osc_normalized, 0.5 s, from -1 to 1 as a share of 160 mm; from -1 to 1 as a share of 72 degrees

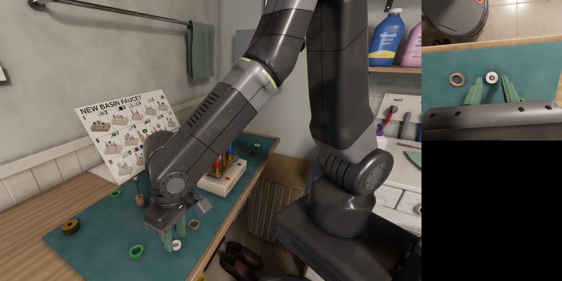R 219 419 43, 0 0 -100, -44 90 0, 35. Base. Camera -89 521 441, 76 -50 -42, -55 -83 0

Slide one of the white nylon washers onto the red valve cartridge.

[0.001, 0.002, -0.084, 0.000, 0.000, 0.000, 0.37, 0.000, 0.000, 0.000]
